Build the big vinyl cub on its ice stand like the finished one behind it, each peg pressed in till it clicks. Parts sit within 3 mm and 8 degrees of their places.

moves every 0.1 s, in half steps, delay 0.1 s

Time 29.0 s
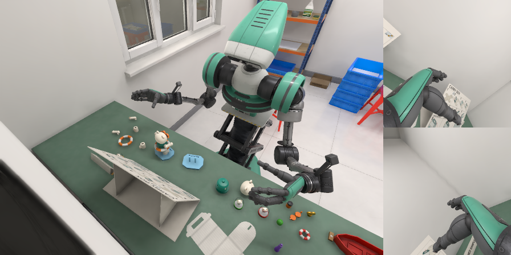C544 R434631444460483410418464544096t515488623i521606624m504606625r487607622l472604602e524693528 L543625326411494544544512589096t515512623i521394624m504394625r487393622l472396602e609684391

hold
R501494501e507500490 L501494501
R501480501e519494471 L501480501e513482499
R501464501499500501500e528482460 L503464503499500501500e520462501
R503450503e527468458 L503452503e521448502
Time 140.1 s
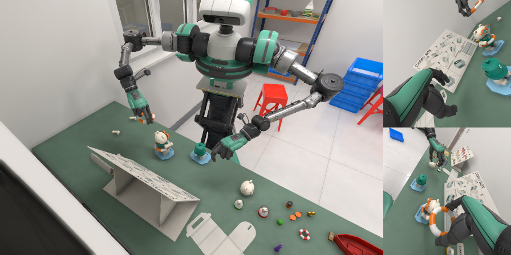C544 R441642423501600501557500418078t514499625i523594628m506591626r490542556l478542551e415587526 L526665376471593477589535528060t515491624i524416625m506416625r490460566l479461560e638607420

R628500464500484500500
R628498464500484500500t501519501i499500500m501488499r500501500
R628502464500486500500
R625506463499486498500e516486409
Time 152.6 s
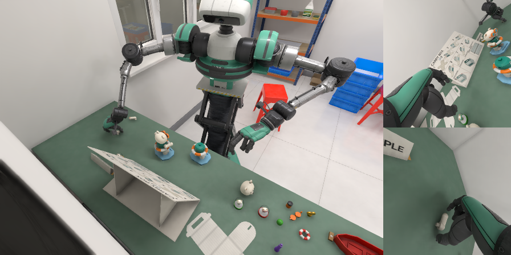C544 R376694455502594534400499507045t515506625i515587626m506544574r490540566l479539560e416598504 L541645369472593475590534528060t515491624i524416625m506416625r490460566l479461560e648594428

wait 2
Rt500503500i500497500
hold
Rt500503500i500497500
Rt500503500i500497500
Ri500496500
Rt500503500
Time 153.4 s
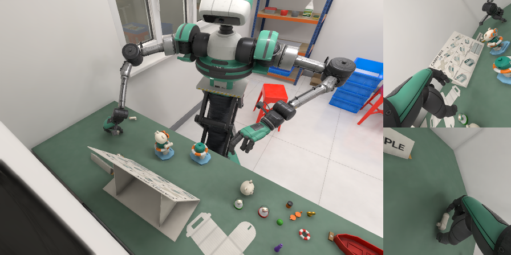C544 R376695455502594534400499507039t515510625i515583626m506544574r490540566l479539560e417598504 L541645369472593475590534528060t515491624i524416625m506416625r490460566l479461560e648594428

Rt500503500i500496500
Rt500503500i500495500
Rt500503500i500495500
Rt500503500i500495500
Rt500504500i500494500
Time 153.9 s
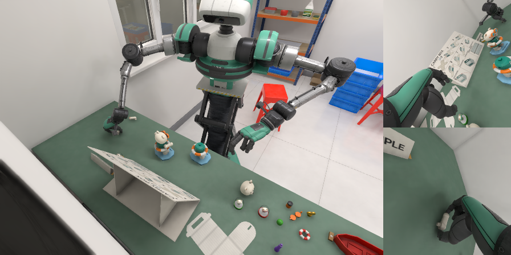C544 R376695455502594534400499507032t515514625i515577626m506544574r490540566l479539560e417598504 L541645369472593475590534528060t515491624i524416625m506416625r490460566l479461560e648594428

Rt500504500i500494500
Rt500503499i500496499
Rt501511498i501489497m500500498r500500498l500500498
Rt501518497i502482496m500500497r500500497l501500497
Rt502521496i503480495m500500497
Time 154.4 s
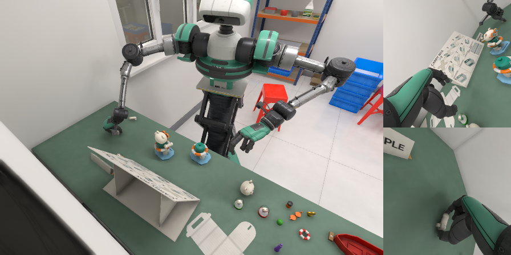C544 R376695455502594534400499507029t515515624i515573625m506544574r490540566l479539559e417598504 L541645369472593475590534528060t515491624i524416625m506416625r490460566l479461560e648594428

Rt502522496i503480495m500500497r500500497l501501497
Rm500500497r500500497
Ri502480495m500500497l500500498
Rm500500497r500500497l500500498
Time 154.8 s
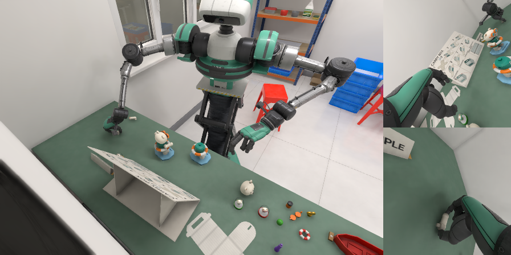C544 R376695455502594534400499507027t515516624i516572625m506544570r490540562l479540556e417598504 L542645369472593475590534528060t515491624i524416625m506416625r490460566l479461560e648594428

hold
R500498500m500500497r500501497l500501498
R500488500
R501472502m500500497r500501498l500501498
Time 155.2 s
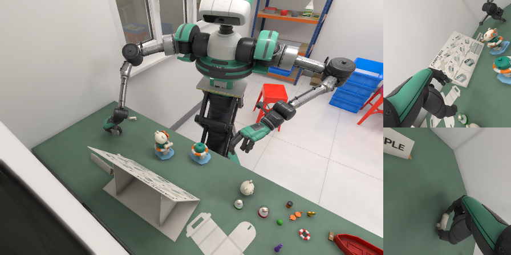C544 R376695455502594534400499507027t515516624i515572625m506544567r490540559l479540553e417598504 L541645369472593475590534528060t515491624i524416625m506416625r490460566l479461560e648594428

R505444502501496497500
R515418503503492496500
R533398508507486492500m500501498r499501499l500501499e492456556
R549390513512480487500
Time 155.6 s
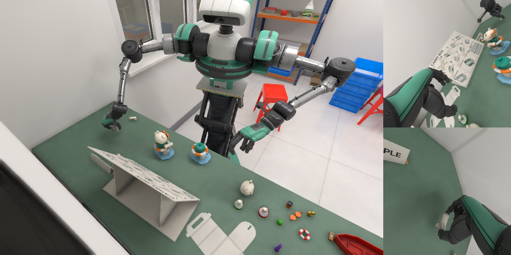C544 R377685455502594535400501505027t515516624i515572625m506544564r490541557l478541552e415594510 L541645369472593475590534528060t515491624i524416625m506416625r490460566l479461560e648594428

R563386517514476484500
R568384519515472481500r500502499
R568384519515470481500
R568384519515470481500
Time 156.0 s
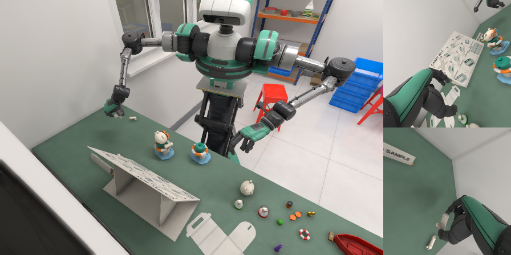C544 R389662459504590542401510489027t515516624i515572625m506545562r490542556l478542551e415588522 L541645369472593475590534528060t515491624i524416625m506416625r490460566l479461560e648594428

R571390515518470482500
R573398510519468481500
R577424497519462481500
R581452483521456480500e499476471
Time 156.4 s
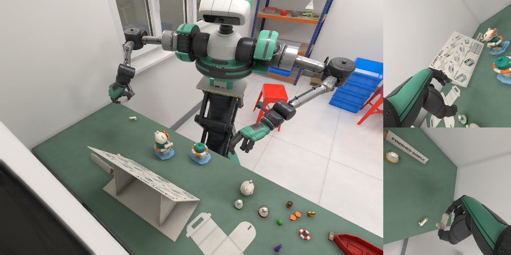C544 R402640462504585553407523470027t515516624i515572625m506545562r490543556l478542551e416586529 L541645369472593475590534528060t515491624i524416625m506416625r490460566l479461560e648594428

R586478471524450481500e497474450
R589492463524448481500e498472438
R591502462523444479500e500478435
R592502460520444478500e504476433
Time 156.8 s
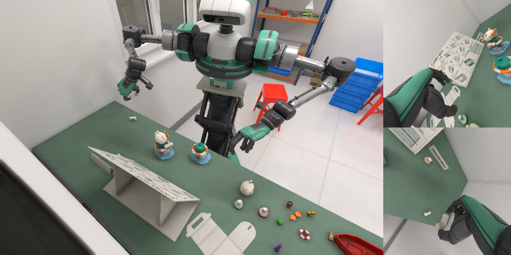C544 R419634458494576565425540447027t515516624i515572625m506545562r490543556l478542551e415581521 L541645369472593475590534528060t515491624i524416625m506416625r490460566l479461560e648594428

R591502462519442477500e507480434
R591500462519442477500e511482429
R590500465519440475500e515480432
R590502465518440473500e517484433
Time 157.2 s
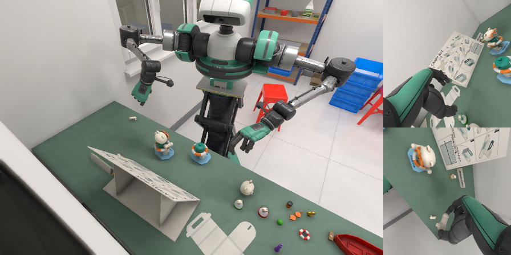C544 R437634451477568570458558430027t515516624i515572625m506545562r490543556l478542551e416576508 L541645369472593475590534528060t515491624i524416625m506416625r490460566l479461560e648594429

R590498465517438471500e517490437
R589500463516438469500
R589500463513438469500
R590500465512438467500
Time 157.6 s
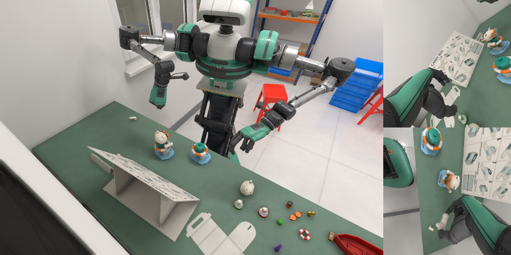C544 R454634443460565564501571429027t515516624i515572625m506545562r490543556l478542551e420574495 L542645369472593475590534528060t515491624i524416625m506416625r490460566l479461560e648594428

R588498466511436465500
R588496466509436464500e524506450
R588496466508436462500e525508451
R586496467504438460500e523514457
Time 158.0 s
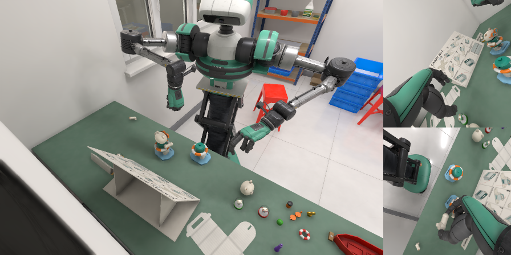C544 R472634436450571550546571446027t515516624i515572625m506545562r490543556l478542551e425575483 L541645369472593475590534528060t515491624i524416625m506416625r490460566l479461560e648594428

R585498468503438458500
R584498466502438456500
R583496464500440453500
R580498463498442452500
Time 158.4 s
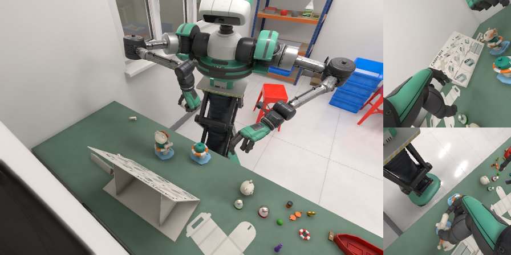C544 R489633429453583530581554477027t515516624i515572625m506545562r490543556l478542551e430579474 L542645369472593475590534528060t515491624i524416625m506416625r490460566l479461560e648594428

R574512460494444454500
R566530453491446455500e531548464
R555558440488450459500e535554464
R544580428484454463500
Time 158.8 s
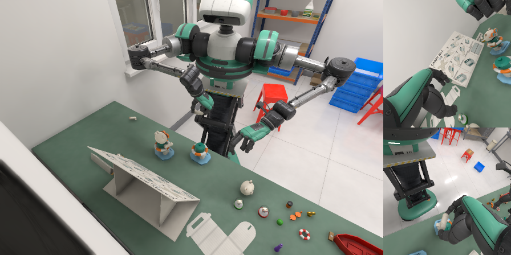C544 R505636420473596512596525512027t515516624i515572625m506545562r490543556l478542551e436588466 L542645369472593475590534528060t515491624i524416625m506416625r490460566l479461560e648594428

R537596423483456466500
R534598422481458467500
R531600428482462469500
R523596439482466473500
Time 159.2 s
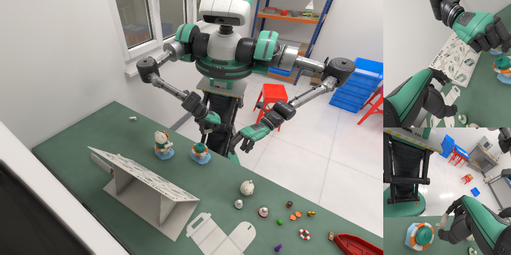C544 R514653404496600497591505540027t515516624i515572625m506545562r490543556l478542551e446602459 L541645369472593475590534528060t515491624i524416625m506416625r490460566l479461560e648594429

R509584464486476482500e543542487
R495572487491486491500
R489550501
R492530506
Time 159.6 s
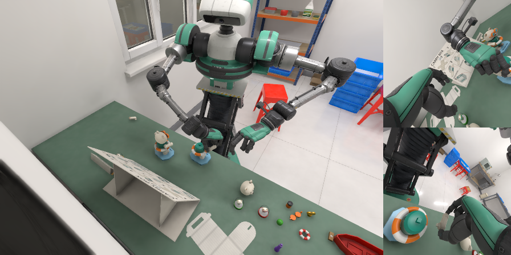C544 R518671396511599489583496556027t515516624i515572625m506545562r490543556l478542551e455612456 L542645369472593475590534528060t515491624i524416625m506416625r490460566l479461560e648594429

R496512505500500500500
R497506504
R498502501
hold
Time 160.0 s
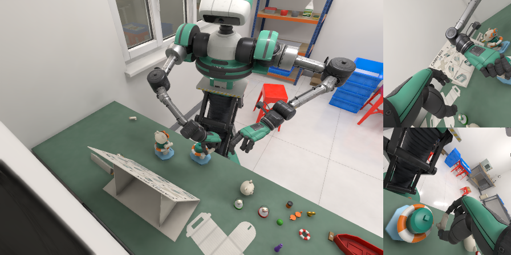C544 R517675396512599489583496556027t515516624i515572625m506545562r490543556l478542551e455614457 L541645369472593475590534528060t515491624i524416625m506416625r490460566l479461560e648594428

hold
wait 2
R499502503
R496504505
R494506505
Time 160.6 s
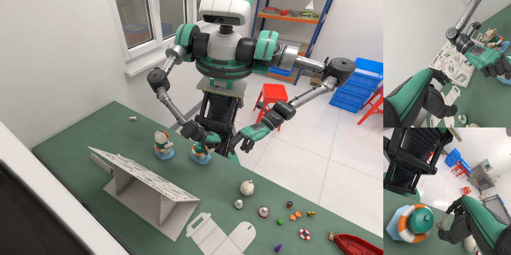C544 R516675397512599489583496556027t515516624i515572625m506545562r490543556l478542551e455614457 L542645369472593475590534528060t515491624i524416625m506416625r490460566l479461560e648594428

R494504505
R496502505
R497500504
R497500504
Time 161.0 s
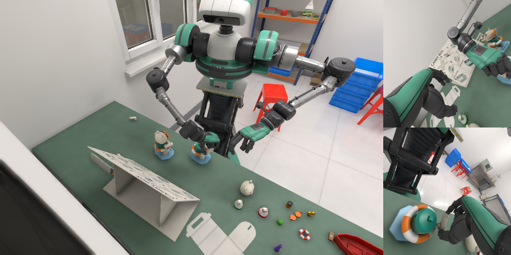C544 R515676398512599489583496556027t515516624i515572625m506545562r490543556l478542551e454615458 L541645369472593475590534528060t515491624i524416625m506416625r490460566l479461560e648594428

R497500504
R496500505
R496498505
R494498505
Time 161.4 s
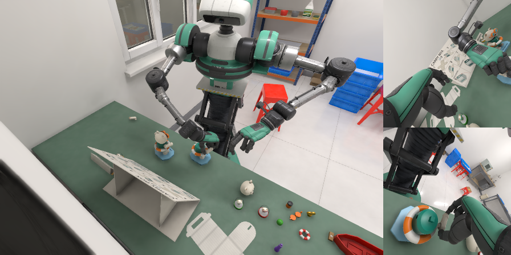C544 R515676398512599489583496556027t515516624i515572625m506545562r490543556l478542551e453615458 L542645369472593475590534528060t515491624i524416625m506416625r490460566l479461560e648594429

R494500505
R494500505
R496500505
R497500504
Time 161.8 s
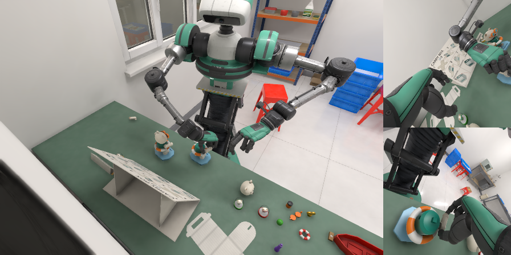C544 R514676399512599489583496556027t515516624i515572625m506545562r490543556l478542551e451615459 L542645369472593475590534528060t515491624i524416625m506416625r490460566l479461560e648594429

R497500504
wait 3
Rt501511498i501490498
Rt500501500i500499500
Rt500499500i500501500
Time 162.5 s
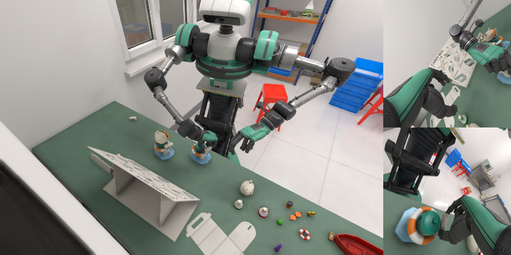C544 R513676400512599489583496556028t515516624i515572625m506545562r490543556l478542551e451615460 L542645369472593475590534528060t515491624i524416625m506416625r490460566l479461560e648594428

Rt500499500i500501500
Rt500498500i500502500
Rt500497500i500502500
Rt500493500i500509500m500499504r500498503l500499503
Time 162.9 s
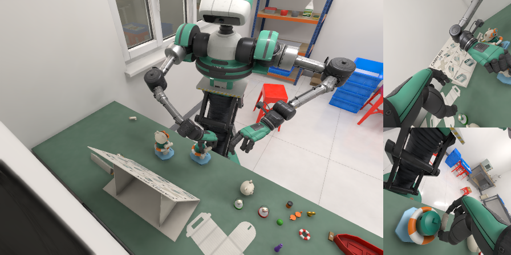C544 R513676400512599489583496556031t514514624i515575625m506545562r490543556l478542551e451615460 L541645369472593475590534528060t515491624i524416625m506416625r490460566l479461560e648594428

Rt500496500i500508500m500498507r500499503
Rt500499500m500499508r500498506l501498506
Rm500499507r500499503l500499504
R500494500m500500505l500500503
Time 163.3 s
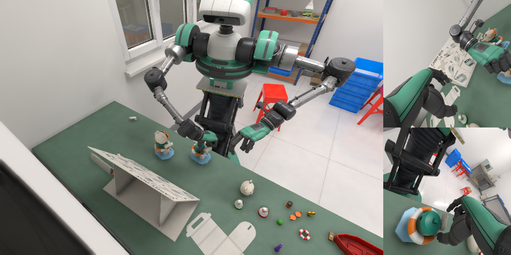C544 R513676400512599489583496556039t514509624i515583625m506543569r490542559l478540554e451615460 L541645369472593475590534528060t515491624i524416625m506416625r490460566l479461560e648594428

R500486500r500500502l500500502
R498472501
R497458504m500500501r500500502
R497456504r500500502l501500501e484478504
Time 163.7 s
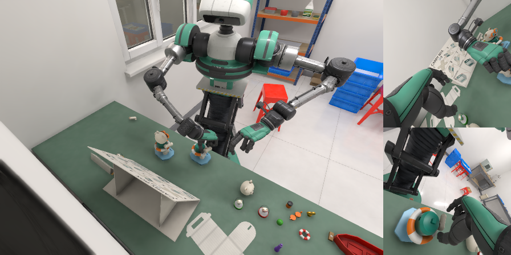C544 R513674400512599489583496556038t514510624i515583625m506543573r490541563l478540558e450614460 L542645369472593475590534528060t515491624i524416625m506416625r490460566l479461560e648594429

R497464504r500500502e488480499
R498478501500500500500
Rr500499501l500499501
Rr500499501
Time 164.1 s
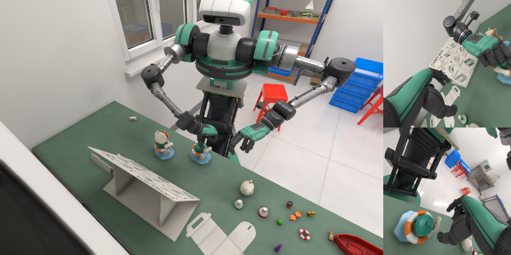C544 R513667401512599489583497556038t514510624i515583625m506543574r490541565l479540559e447611460 L541645369472593475590534528060t515491624i524416625m506416625r490460566l479461560e648595428

hold
hold
R488488508503506496500t500505500i500494500
R473474518505512493500t500511500i500489500
R445452533512524485500t501503500i501497500
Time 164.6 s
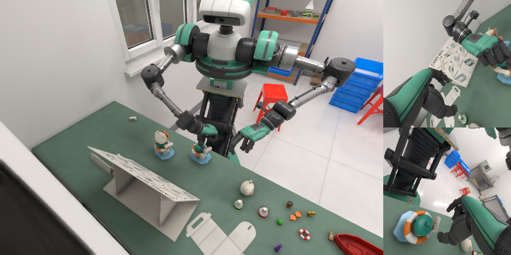C544 R512666401513599489583495555037t515511624i515582625m506543574r490540566l478539560e447610461 L542645369472593475590534528060t515491624i524416625m506416625r490460566l479461560e648594429

R425438547518534477500t501510499i501491499m500500498r500500498l501501498
R408432558521540471500t500501500i500496500m500501500r500500501l501500500e411494599
R402438564524544468500t500503500m500500501r500500501e417494614
R393458568526548464500t500501500i500498500m500500501r500500501l500500501e425500630
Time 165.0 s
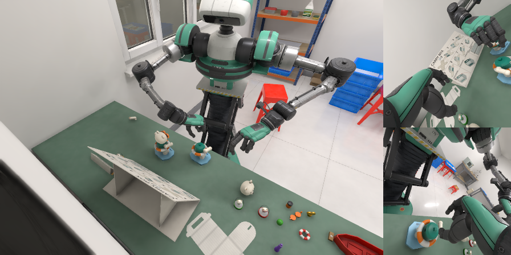C544 R499655409524597495591479536022t515521624i516572625m506543573r490540565l479539559e432610475 L541645369472593475590534528060t515491624i524416625m506416625r490460566l479461560e648594428

R389480573527552461500t501511498i501490498m500500498r500501498l500500498e439506644
R384496577530556462500t500501500i500498500m500501500r500501500l500501500e452498648
R383500578532558466500i499503501m500500501r500500501l500500501e467484645
R384504580535558471500i499506501l500500501e479470634
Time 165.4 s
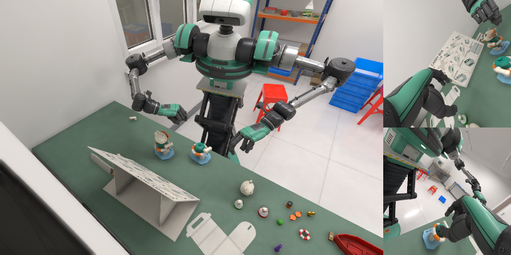C544 R478648424547588499588453498014t516526623i516566624m506544573r490541565l479539558e419610502 L541645369472593475590534528060t515491624i524416625m506416625r490460566l479461560e648594429

R384504580535556476500
R385502579534556483500
R387504578535554489500
R387502578537550492500
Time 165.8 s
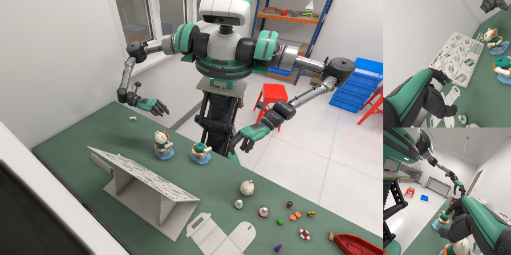C544 R455649439561579496569445454021t515522624i515572625m506543574r490540566l479539560e417602528 L541645369472593475590534528060t515491624i524416625m506416625r490460566l479461560e648594429

R387502578537546497500
R389500577537542501500
R389500577537538506500
R388500575536534509500
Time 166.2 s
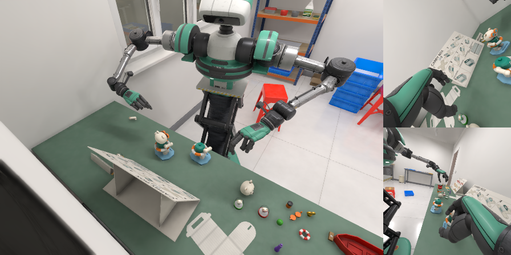C544 R433649455561579495547459422021t515522624i515572625m506543575r490540566l479539560e420590544 L541645369472593475590534528060t515491624i524416625m506416625r490460566l479461560e648594428

R390502574532530510500
R397518571530526510500
R405538564525522510500
R416568556521518510500
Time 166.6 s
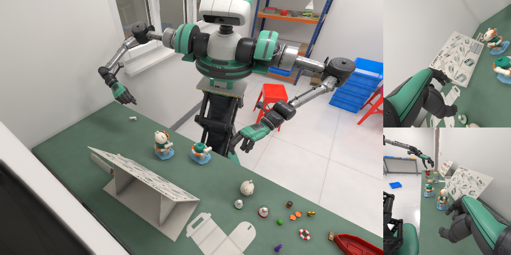C544 R411650470556583500529480406021t515522624i515572625m506543575r490540566l479539560e423584550 L542645369472593475590534528060t515491624i524416625m506416625r490460566l479461560e648594428

R426590549518516509500
R434606547515516508500
R439608543513516507500
R452604534510512506500
